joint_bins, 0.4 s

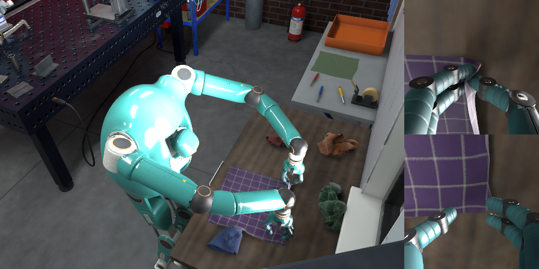R joints 85 25 -82 48 90 -75 35, 580 -94 827, 0 0 -100, 100 10 0, 36, tips 0 -27 145, 12 26 146, -12 25 146. L joints 75 38 -72 63 -100 78 39, 561 184 811, 0 0 -100, 100 0 0, 0, tips 0 4 142, 12 -4 144, -12 -5 145. Torso joints 487. Base. Camera 658 -836 2078, -33 63 -70, 91 42 -4

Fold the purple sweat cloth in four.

123 120 128 114 125 133 124 72 128 128 128 128 128 128 128 128 128 128 128 128 128 128 128 128 0 128 128 128 128 128 128 128 128 128 128 128 128 128
